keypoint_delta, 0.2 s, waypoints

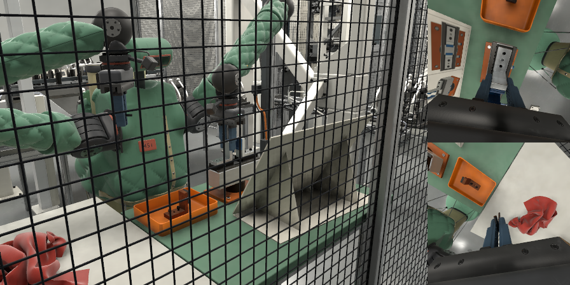R -221 180 828, 0 100 0, -4 0 -100, 4. L 37 322 1084, 1 100 1, -66 0 76, 30. Camera 1310, -1 28 96, 100 2 0

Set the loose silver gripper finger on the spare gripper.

R500500500500500495500500504 L499504499490500513511500489
